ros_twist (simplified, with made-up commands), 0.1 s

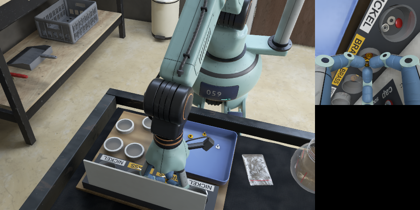R 561 -130 54, 0 1 -100, 99 -17 0, 9, tips 0 -13 132, 10 6 132, -11 6 132. Base. Camera 982 -84 668, -74 -12 -66, -16 99 0

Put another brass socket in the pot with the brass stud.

twist: {linear: {x: 0.003, y: -0.004, z: -0.003}, angular: {x: 0.00, y: 0.00, z: 0.00}}
gripper: {position: 0.000}
thumb: {thumb_x: 0.000, thumb_y: 0.000, thumb_z: 0.000}
index: {index_x: 0.000, index_y: 0.000, index_z: 0.000}
middle: {middle_x: 0.000, middle_y: 0.000, middle_z: 0.000}
cmd_vel: {linear: {x: 0.000, y: 0.000}, angular: {z: 0.00}}
